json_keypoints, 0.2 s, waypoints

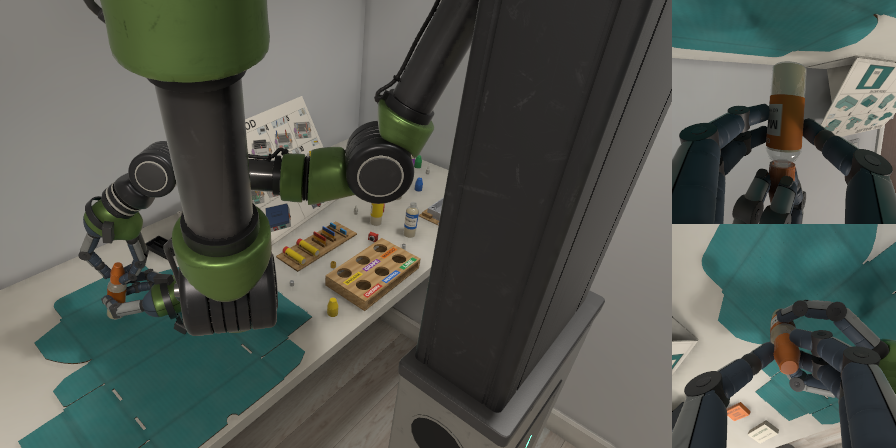R 506 183 974, 13 13 -98, -62 -76 -19, 12, tips 0 -15 144, 12 14 146, -12 14 146. L 510 188 923, 88 42 -24, -41 91 9, 25, tips 0 23 145, 12 -20 146, -12 -19 146. Base. Camera -223 405 1545, 55 -61 -57, -73 -69 3
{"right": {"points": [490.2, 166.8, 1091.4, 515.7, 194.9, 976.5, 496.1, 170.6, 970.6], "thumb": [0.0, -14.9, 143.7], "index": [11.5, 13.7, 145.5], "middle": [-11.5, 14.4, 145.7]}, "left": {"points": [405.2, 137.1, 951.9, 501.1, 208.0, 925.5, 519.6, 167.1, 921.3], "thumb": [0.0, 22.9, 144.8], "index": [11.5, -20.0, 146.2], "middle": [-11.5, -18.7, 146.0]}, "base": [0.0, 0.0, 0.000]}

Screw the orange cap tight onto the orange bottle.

{"right": {"points": [490.1, 167.5, 1090.7, 512.0, 190.9, 974.6, 500.0, 175.4, 970.9], "thumb": [0.0, -6.9, 140.2], "index": [11.5, 7.7, 143.5], "middle": [-11.5, 4.9, 141.7]}, "left": {"points": [405.3, 137.0, 952.0, 504.1, 201.3, 925.0, 516.6, 173.9, 922.2], "thumb": [0.0, 8.6, 140.6], "index": [11.5, -7.1, 142.4], "middle": [-11.5, -6.7, 142.4]}, "base": [0.1, 0.2, 0.000]}
